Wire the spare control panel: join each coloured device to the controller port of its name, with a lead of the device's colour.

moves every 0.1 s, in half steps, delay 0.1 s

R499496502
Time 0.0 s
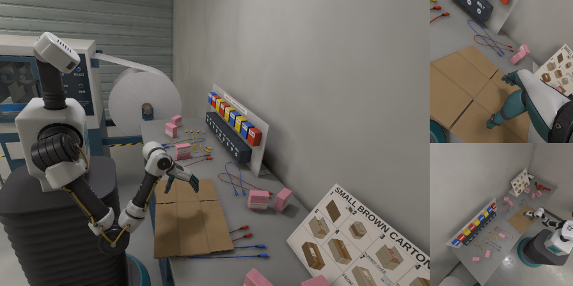C529 R479664442500600500594500535096t515488623i521606624m504606625r487607622l472604602e430675389

R499492502
R496480502e498482496
R496462502e495464496
R498446503e495448496
R498440503e501446498
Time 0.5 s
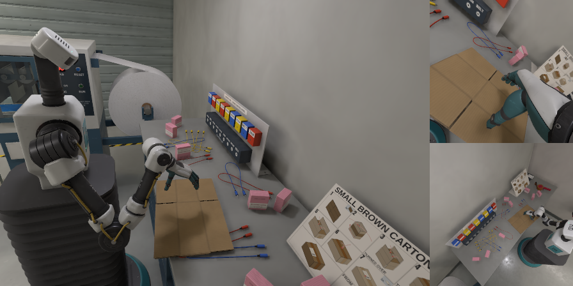C529 R479658442500600500594500535096t515488623i521606624m504606625r487607622l472604602e430672390

R497444500e500448497
R499450502e497450495
R499456502e492454494
R498454503e494454495
R498454503e494454495
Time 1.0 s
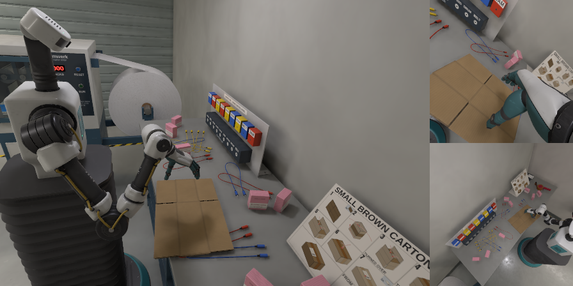C529 R479645442500600500594500535096t515488623i521606624m504606625r487607622l472604602e430659390

R499460502e491456493
R499472502e485464490
hold
hold
hold
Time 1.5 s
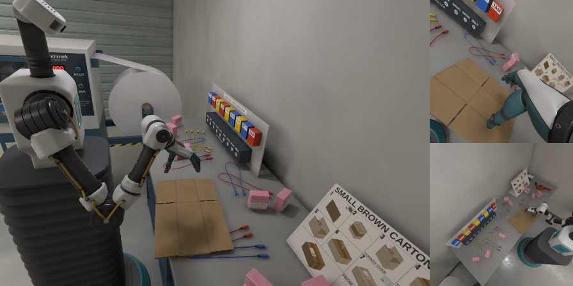C529 R479638442500600500594500535096t515488623i521606624m504606625r487607622l472604602e427649390

hold
hold
hold
Rm500499500
Ri498500500m500485500r500492501l500499501
Ri496500500m500453485r500462496l502480507
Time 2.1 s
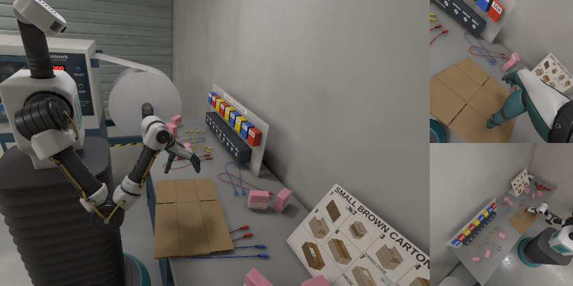C529 R479639442500600500594500535096t515488623i521606624m504605625r487606622l472604602e428649390

Ri495500500m501445465r502437471l505448498
Rm502459453r502447450l507438471
Ri498500500m502483465r502474452l505459452
Rm501495483r501496473l502487464
Rl500500483
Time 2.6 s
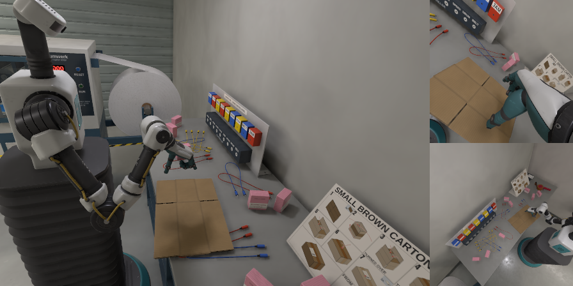C529 R479639442500600500594500535071t515488623i516605624m506544577r489540572l479537570e428649390

Rr500501497
R498496503m500500499r500500499l500501497
Rl501500498
R497496508504500501500l501501499
R496498512506500502500
R496500515510500503500
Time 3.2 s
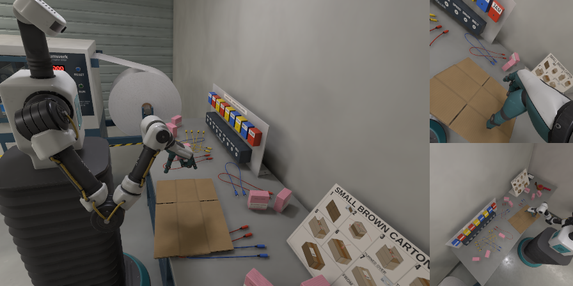C529 R479638442500600501594500535072t515488623i515606624m506544574r490540566l479539560e428649390

R495500519513498505500
R496498522515498507500
R493498525518500509500
R491496531523500510500
R488496531526500513500
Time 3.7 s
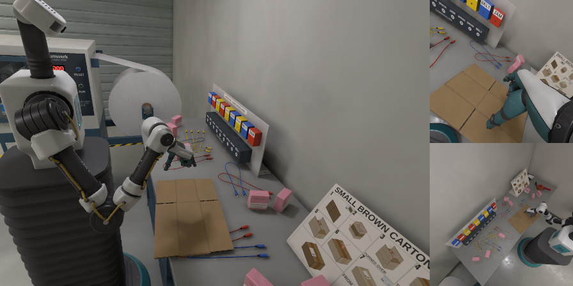C529 R478639447494599513593500536072t515488623i515606624m506544574r490540566l479539560e427649389

R487492533529502515500
R486490535532502517500
R483486538536502523500
R483482538539504525500
R483476538541506529500
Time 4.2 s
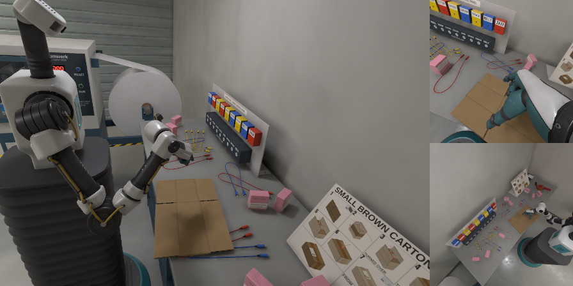C529 R474637457481590538593505536072t515488623i515606624m506544574r490540566l479539560e427649386

R483472535543508536500
R485466532545508540500
R489458527548510545500
R494450521550512549500
R499444514551514555500
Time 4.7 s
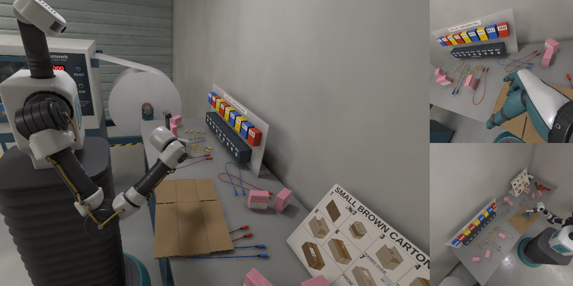C529 R470629466460559570591522534072t515488623i515606624m506544574r490540566l479539560e426649383

R507440508552514561500
R517436498552514566500
R530434488554516570500
R543434475555516576500
R554438464555516582500
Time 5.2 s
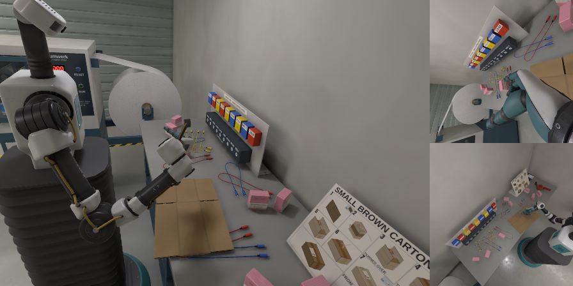C529 R473611467455496589575552540072t515488623i515606624m506544574r490540566l479539560e424649379

R568442452556516584500
R582450440558516588500
R597460428561516591500
R614468416565518592500
R628474405569524590500
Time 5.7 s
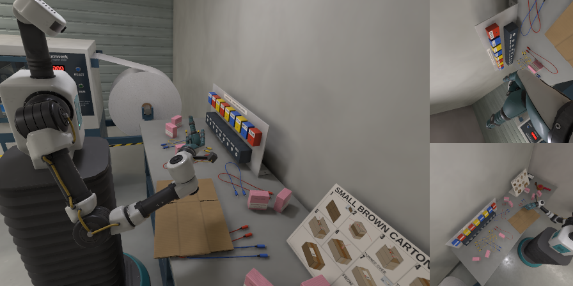C529 R494595453496433574533569564072t515488623i515606624m506544574r490540566l479539560e423648374

R632476403571530578500
R623476411565536563500
R609476420559538551500
R594478429554538542500
R584484431552538538500
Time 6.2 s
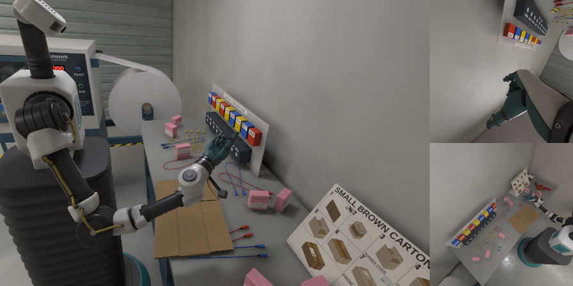C529 R529589427558422521517538591072t515488623i515606624m506544574r490540566l479539560e426647376

R573492433547536537500
R563502435547534537500
R555510439547532537500
R546520447547530537500
R539524454544528537500
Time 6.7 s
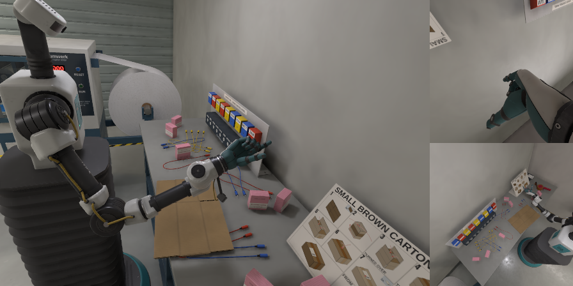C529 R549591407580448471538506592072t515488623i515606624m506544574r490540566l479539560e431646384

R531530461543526536500
R523536467541526535500
R517540475541524535500
R511540483540522534500
R503542490537520534500
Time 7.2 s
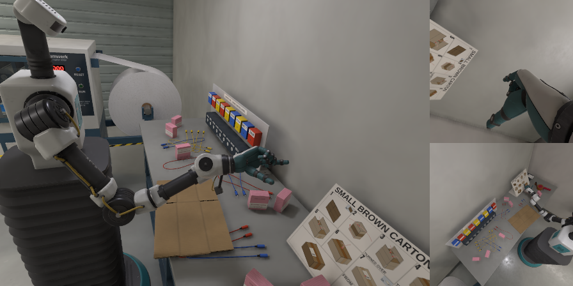C529 R558603395580492440559489580072t515488623i515606624m506544574r490540566l479539560e437644393

R498544496534518532500
R494542501532516530500
R491540505529516531500
R487536510528514529500
R485534513526514528500
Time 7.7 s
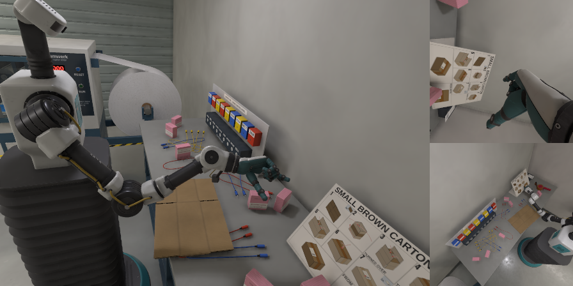C529 R558617393566533432574485565072t515488623i515606624m506544574r490540566l479539560e441641400

R483530515523512526500
R482526516521510524500
R481524518520510523500
R481520518517508521500
R482516516514508518500
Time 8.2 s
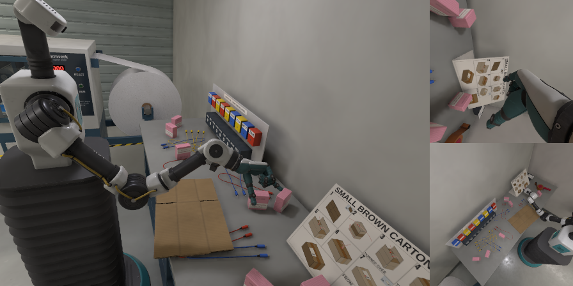C529 R553627397548560436583491555072t515488623i515606624m506544574r490540566l479539560e444638405

R483512515510506516500
R485510513510506513500
R486506512509504512500
R487502510507502508500
R491500508505502507500
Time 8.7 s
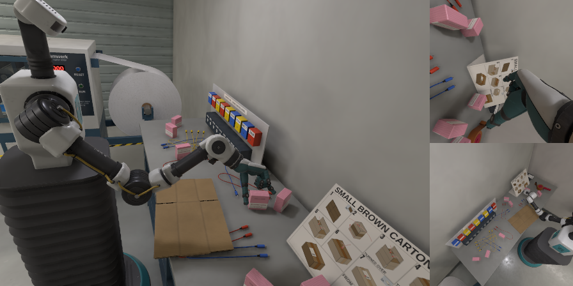C529 R549631401536572440587498549072t515488623i515606624m506544574r490540566l479539560e446636408

R493500505
hold
R496498502
hold
hold
hold
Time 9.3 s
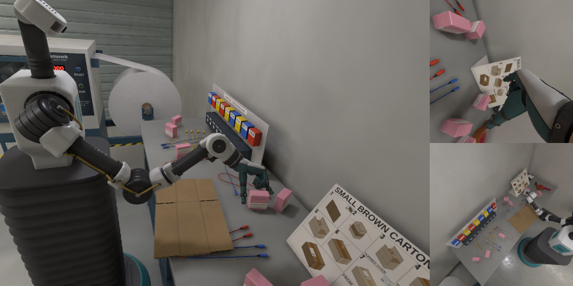C529 R548632402533574442587499549072t515488623i515606624m506544574r490540566l479539560e446636408

hold
R496494502
R493492502
hold
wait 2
R473500522510498503500t500504501i500496501
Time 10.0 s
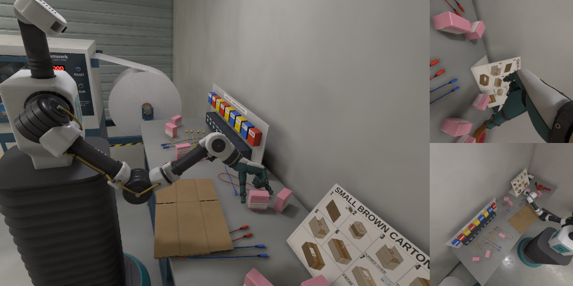C529 R548632402533574442587499549072t515488623i515606624m506544574r490540566l479539560e446636408

R447504545523494506500t500512501i500489501
R418506565532488507500t500512501i500487501
R401504575538486510500t500512499i500487495
R389502573539484512500t500510493i500487487
R385500570537482514500t500512486i500487483
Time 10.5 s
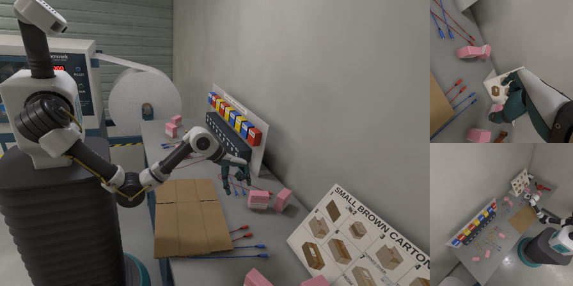C529 R531634416532587464583492555047t515503624i516588622m506544574r490540566l479539560e438642410

R381498564537480514500t501511484i501490488
R379496560536478516500t501511489i501490495
R376494555533476516500t501512494i501490499
R376494555533476516500t501510498i501495500
R385500562540478521500t500503499i500496500
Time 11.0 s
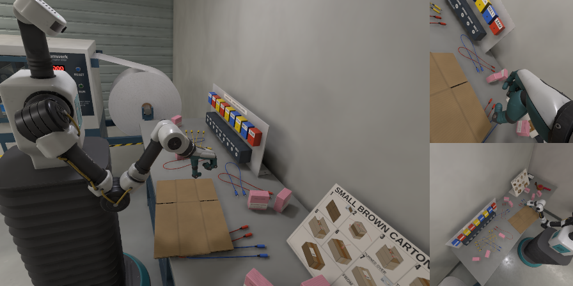C529 R500634432525597497574483565019t517522607i517569608m506544574r490540566l479539560e424651412

R406510571546480529500i500498500
R450528567550496537500t500499500
R491544554552518544500t500503500
R522546517543542539500t500501500i500498499
R534540479534560532500t500506498i501493497m500500498r500500498l500500498
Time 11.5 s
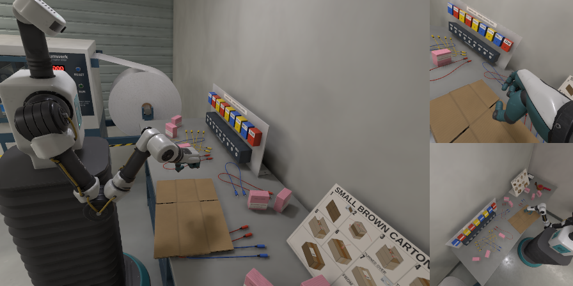C529 R485641448499593537579478557015t517525606i517567608m506543574r490540566l479539560e412656406

R544534451521572524500t500502499i500498499m500500499r500500499l500500499
R548534436512576520500t501501501i500502501m500500501l500499500
R550530433506572518500t500499501r500500501l500500501
R548530436503568515500t500499501
R542524446500556513500
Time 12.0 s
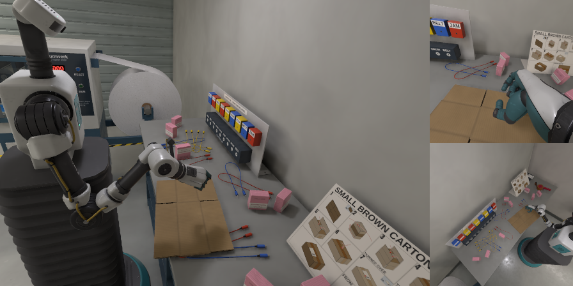C529 R497649435509586549600491498013t517527606i518567608m506543574r490540566l479539559e406658398

R532518459500544510500
R517508478499526504500
hold
hold
R499496502
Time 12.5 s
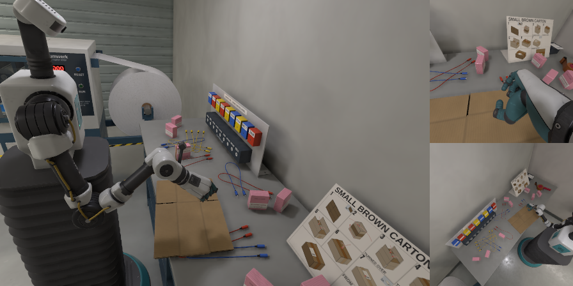C529 R503653427517587547596497472013t517527607i518567608m506543574r490540566l479539560e406658399

hold
B501502503
R499498502 B503506511
B507513523
B511521536
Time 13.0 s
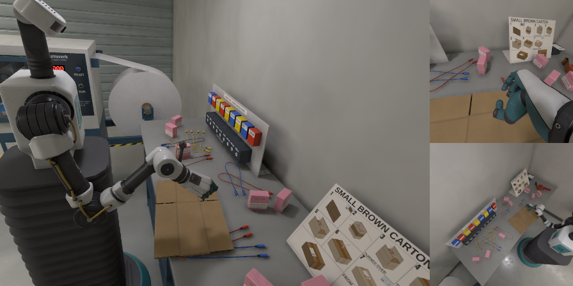C529 R503653431516587547597497474013t517527607i518567608m506543574r490540566l479539560e407658401

B514528548
B517534558
B519539566
B520543572
B521545577
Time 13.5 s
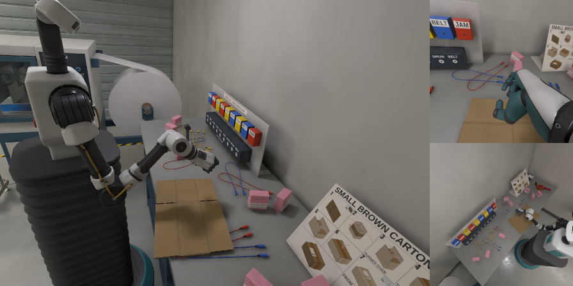C529 R504653478506587549600497494013t517527607i518567608m506543574r490540566l479539560e414658427

B521546578
B521546578
B521545576
B520542573
B518538566
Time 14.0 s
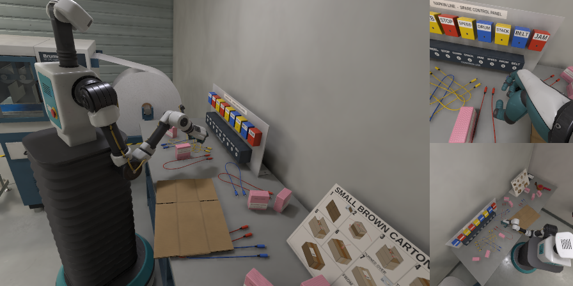C529 R487653541492587548597497522013t517527607i518567608m506543574r490540566l479539560e417658466

B516533557
B514527546
B510520535
B507514523
B503506511
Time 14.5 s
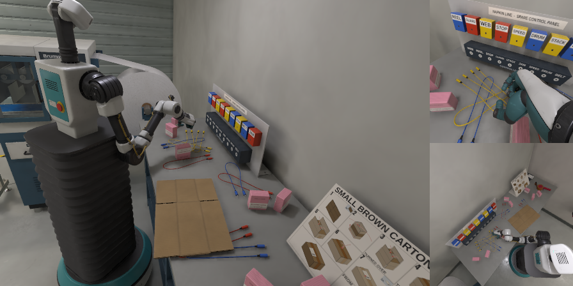C529 R468653578483587546592497539013t517527607i518567608m506543574r490540566l479539560e412658492

hold
hold
hold
hold
hold
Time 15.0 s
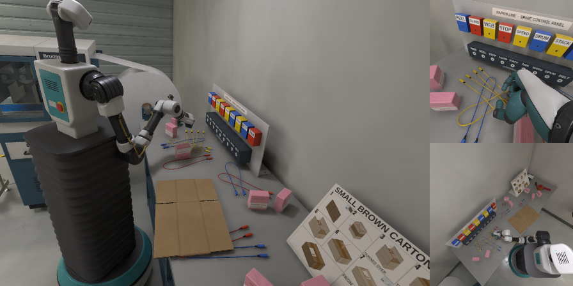C529 R468653578483587546591497540013t517527607i518567608m506543574r490540566l479539560e412658495

hold
hold
hold
R515506494499516502500
R533516490496536505500
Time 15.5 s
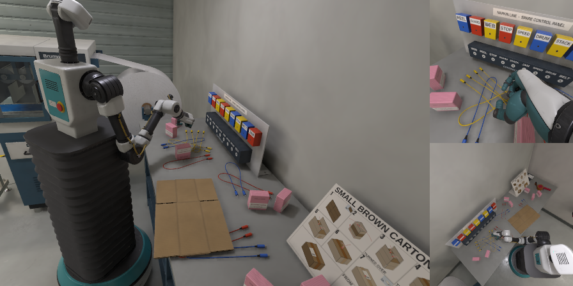C529 R467653579483587546592497540013t517527607i518567608m506543574r490540566l479539560e411658495

R551528484492554507500
R560534481492566507500
R567538479491574505500
R564540479491576505500
R563542478491576505500
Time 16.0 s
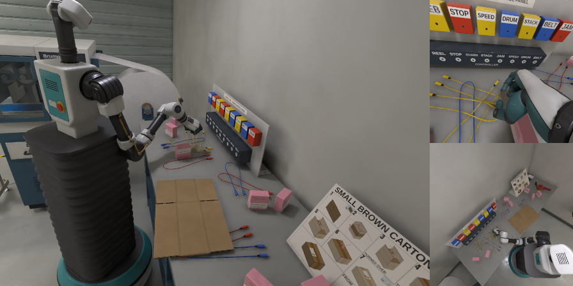C529 R483662574502589545599503488013t517527607i518567608m506543574r490540566l479539560e411657501

R560544478491576505500
R556544478492576504500
R549546480490574503500
R542548479490574503500
R534548479490570503500
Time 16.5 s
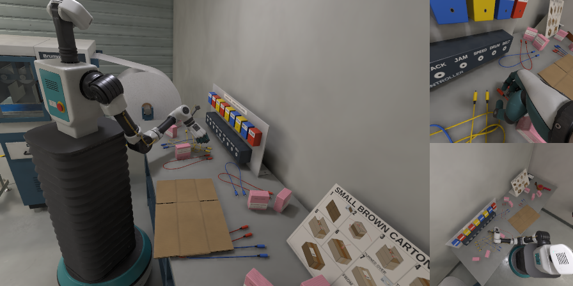C529 R498674568523593529570504429013t517527607i518567608m506543574r490540566l479539560e418652512

R522546482493562502500
R512544484494554501500
R503534487496542502500
R499522489497530500500
R495510493497516500500
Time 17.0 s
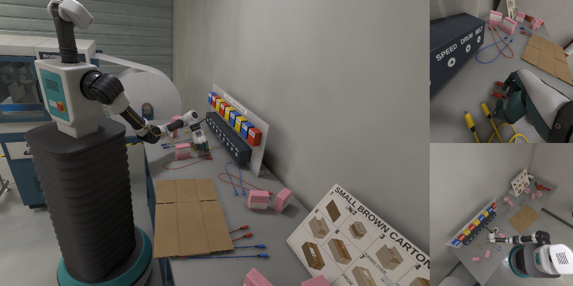C529 R503686564531594510530500404013t517527607i518567608m506543574r490540566l479539560e426643524

hold
hold
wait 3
R499498502
hold
hold
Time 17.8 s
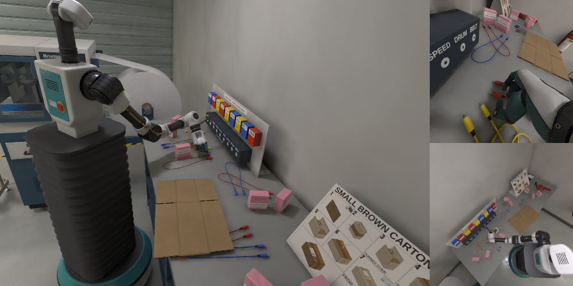C529 R503687563531595508525499403013t517527607i518567608m506543574r490540566l479539560e427642525

hold
R499510494503500500500
R503526490
R504530488
R503524490
R499518492
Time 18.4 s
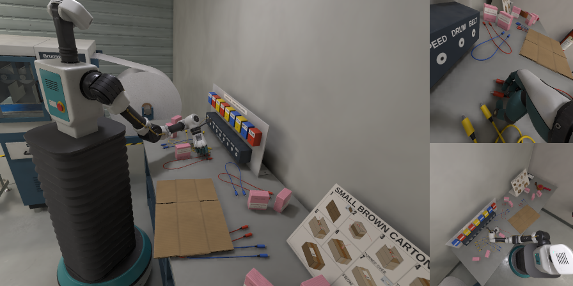C529 R504692562531595509525500403013t517527607i518567608m506543574r490540566l479539560e427642524

R499514492500502500500
R499508494
R500504497
hold
hold
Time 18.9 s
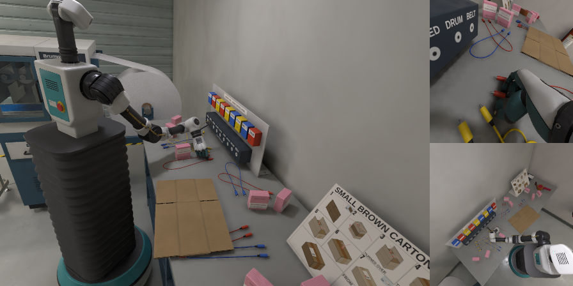C529 R505695561532594509524501403013t517527606i518567608m506543574r490540566l479539560e428642524

Rt500505500i500495500
hold
Ri500495500
Ri500495500
hold
